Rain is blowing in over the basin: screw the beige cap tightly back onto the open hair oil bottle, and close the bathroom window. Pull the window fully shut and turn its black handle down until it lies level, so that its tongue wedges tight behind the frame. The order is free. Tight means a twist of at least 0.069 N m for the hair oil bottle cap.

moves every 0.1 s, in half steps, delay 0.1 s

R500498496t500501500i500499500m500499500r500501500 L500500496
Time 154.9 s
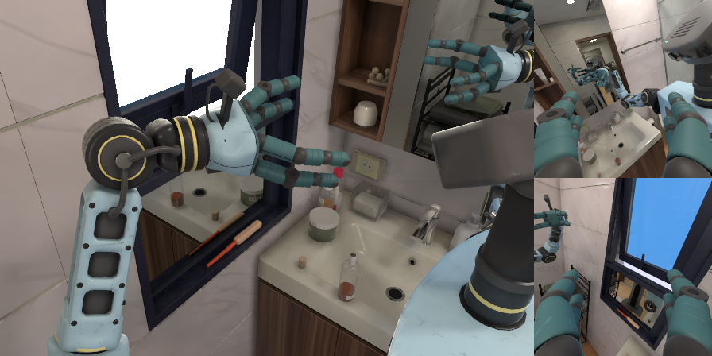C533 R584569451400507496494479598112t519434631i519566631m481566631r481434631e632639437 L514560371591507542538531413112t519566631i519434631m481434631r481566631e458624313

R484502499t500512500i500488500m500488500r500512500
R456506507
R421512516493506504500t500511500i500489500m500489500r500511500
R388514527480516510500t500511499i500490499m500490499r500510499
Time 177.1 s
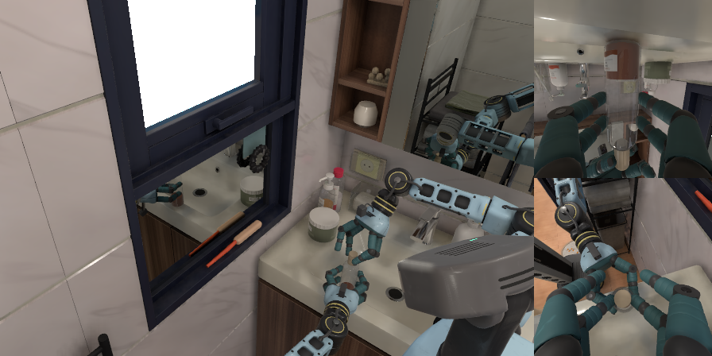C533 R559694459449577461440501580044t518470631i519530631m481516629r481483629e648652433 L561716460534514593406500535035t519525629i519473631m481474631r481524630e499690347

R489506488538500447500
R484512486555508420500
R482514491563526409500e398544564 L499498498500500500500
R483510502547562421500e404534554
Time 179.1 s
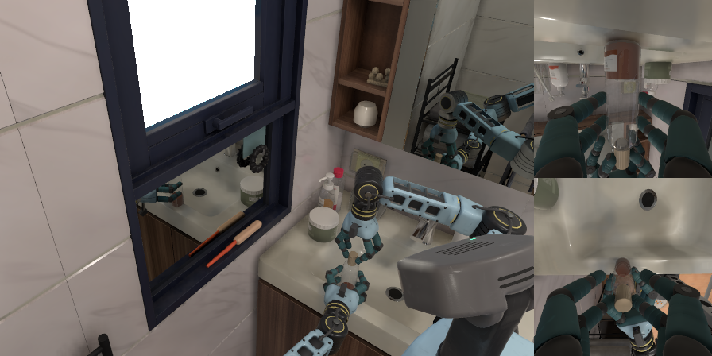C533 R564698463501600501574500433044t518470631i519530631m481517629r481484629e635658441 L561716460534514593406500535035t519525629i519473631m481474631r481525630e499690348

R509498478501642502500
R504498478501642502500
R500498478501642502500
R495498478500642500500
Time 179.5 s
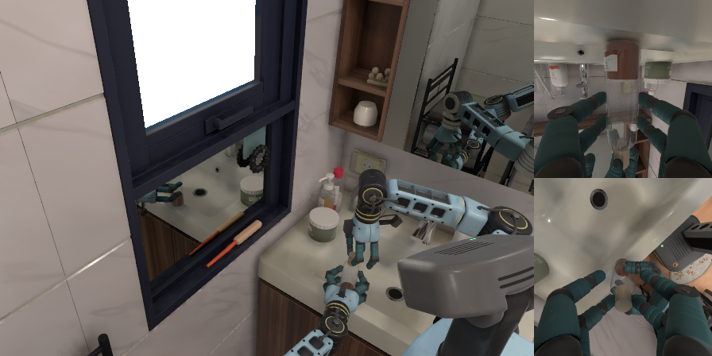C533 R566698460501600501503501400044t518470631i519530631m481517629r481484629e637657440 L561716460534514593406500535035t519525629i519473631m481474631r481524630e499690348

R492498477500642500500
R489498479500640500500e494498505
R486498482501638502500e489500506
R486498487503622501500e490498507
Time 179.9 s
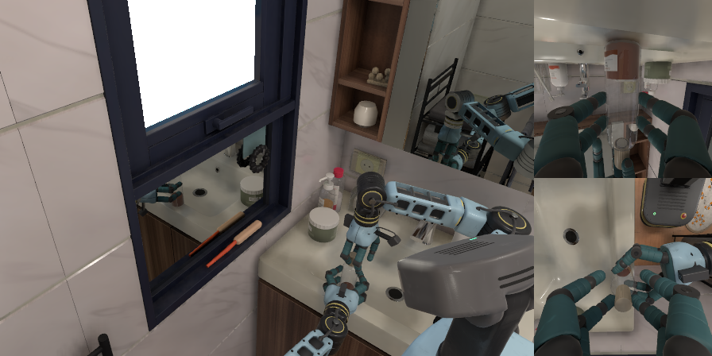C533 R564698457501600500431501428044t518470631i519530631m481517629r481484629e637657440 L561716460534514593406500535035t519525629i519473631m481474631r481525630e499690347

R488500490503602501500
R492498493500566500500
hold
hold
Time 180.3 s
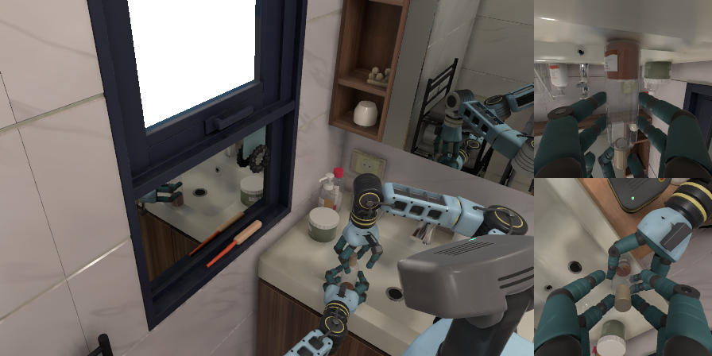C533 R562698456502600500403502474044t518470631i519530631m481516629r481483629e635657441 L561716460535514593406500535035t519525629i519473631m481474631r481524630e499690347

hold
R500498496501502502500
hold
hold
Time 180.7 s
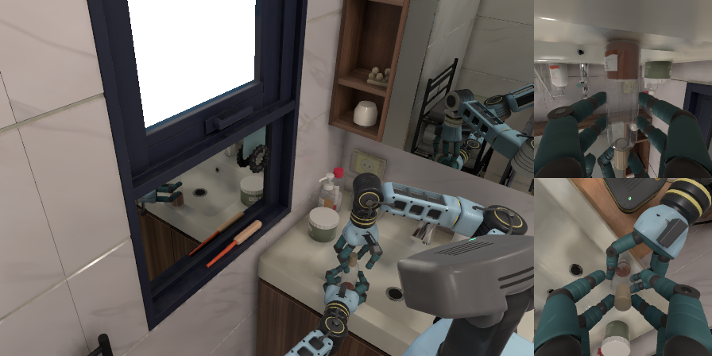C533 R562698456501600500403501476044t518470631i519530631m481516629r481484629e635657441 L561716460535514593406500535035t519525629i519473631m481474631r481524630e499690347

hold
Rm500491497r500509497 Lt500487497i500523492m500523492r500479493
Rm500501500r500499500 Lt500500499i500501500m500499500r500499500
Rt500498500i500502500m500502500r500498500 Lt500502500i500498500m500498500r500502500
Rt500495500i500505500m500504500r500496500 Lt500503500i500496500m500497500r500504500
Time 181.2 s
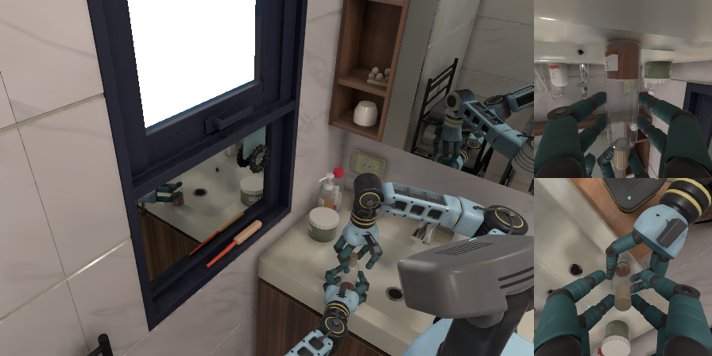C533 R562698456501600500403501476044t518470631i519530631m481517629r481482629e635657441 L561716460534514593406500535039t519527630i519471631m481471631r481526630e499690347

R501500497t500489500i500511500m500517501r500483501 Lt500510501i500491500m500491500r500511500
Rt500484500i500516500m500527502r500472501 Lt500514501i500488500m500488500r500514500
Rt500489500i500512500r500477501 Lt500511501i500492500m500490500r500511500
Lt500504500m500495500r500505500
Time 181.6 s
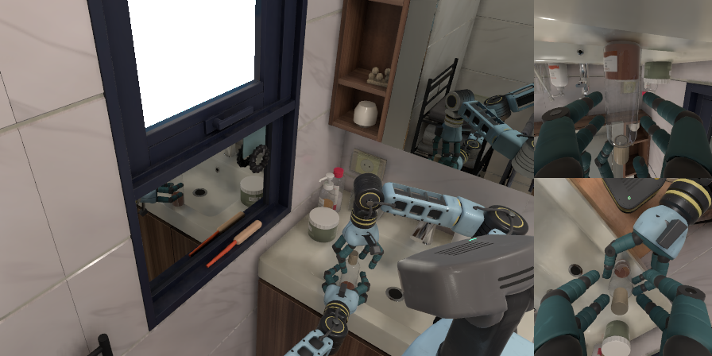C533 R562698456501600500403501476063t518459631i519539631m481531630r481468630e635657441 L561716460534514593406500535056t519536631i519464631m481464631r481535631e499690347

Lm500499500
hold
R499490498
R499478498m500501500
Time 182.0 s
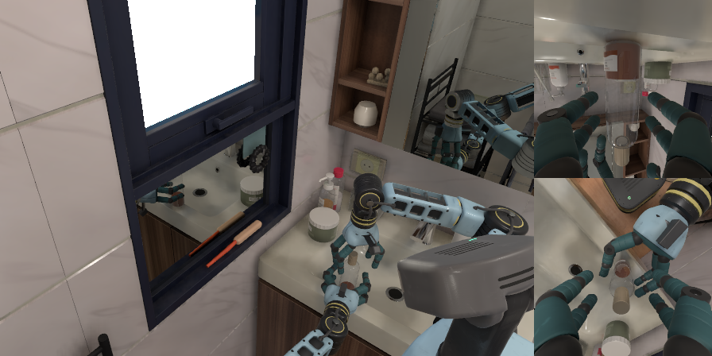C533 R562698456501600500403501476075t518454631i519546631m481545631r481455631e635657441 L561716460534514593406500535063t519540631i519460631m481460631r481540631e499690348

R501460497 L495496487
R503442496 L489494465
R516434496 L478488437
R535432498 L466482409e415484458
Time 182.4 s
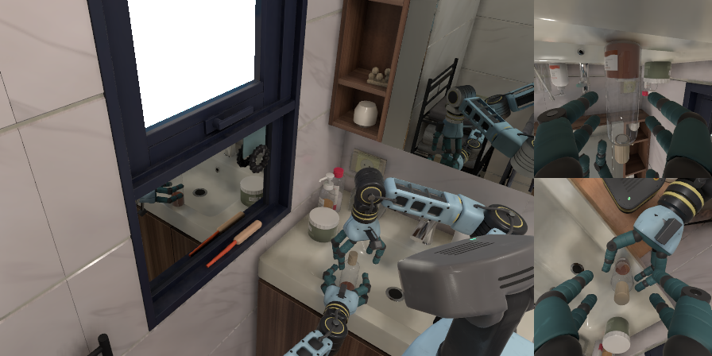C533 R562693456501600500403501476076t518454631i519546631m481546631r481455631e635657442 L560716458534514593406500535063t519540631i519460631m481460631r481540631e497690347

R554442499 L461472394
R563454499 L460462388
R561466500 L465458399
R551476498 L471460418
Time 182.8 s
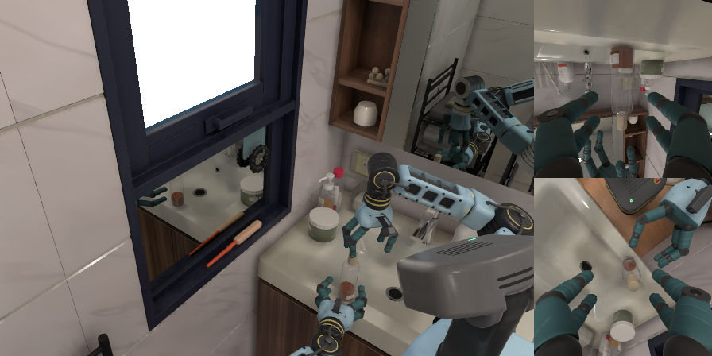C533 R569683456500600500403500476076t518454631i519546631m481546631r481455631e639654439 L554713443534514593406500535063t519540631i519460631m481460631r481540631e483687339

R536484499 L479470443
hold
hold
L499496494
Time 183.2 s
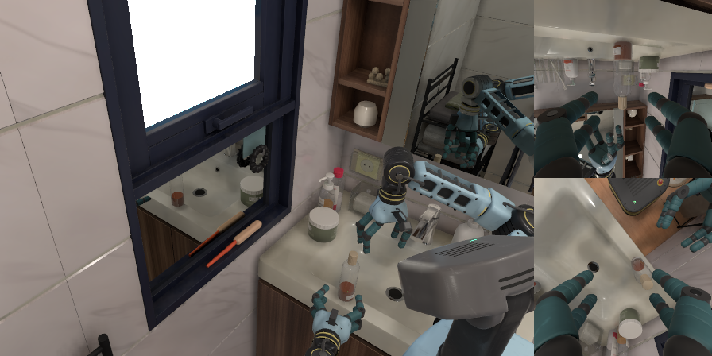C533 R576680457500600500403500476076t518454631i519546631m481546631r481455631e644652436 L550708432534514593406500535063t519540631i519460631m481460631r481540631e474684333

hold
hold
hold
hold
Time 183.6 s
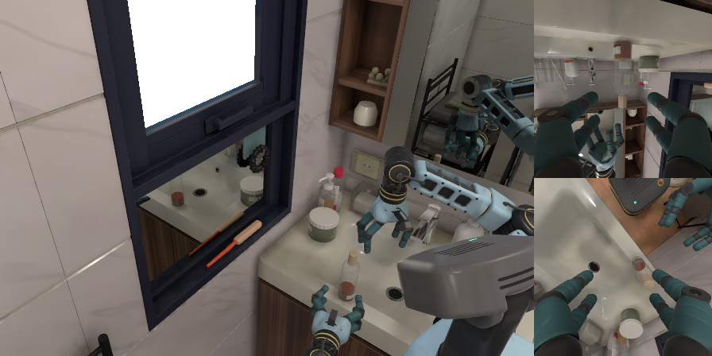C533 R576680457501600500403501476076t518454631i519546631m481546631r481455631e644652435 L550707432534514593406500535063t519540631i519460631m481460631r481540631e474684332

hold
hold
hold
hold
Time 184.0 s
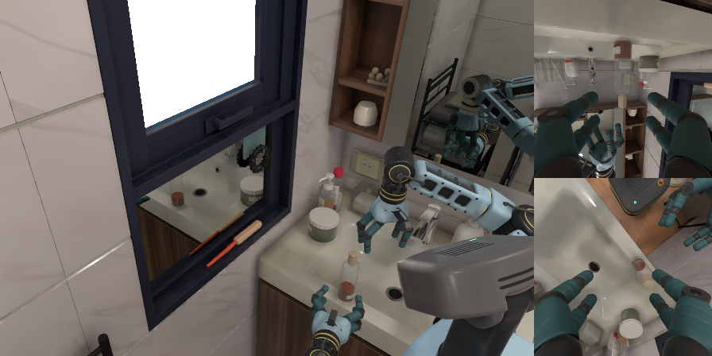C533 R576680457501600500403501476076t518454631i519546631m481546631r481455631e644652435 L550707432534514593406500535063t519540631i519460631m481460631r481540631e474684332

done
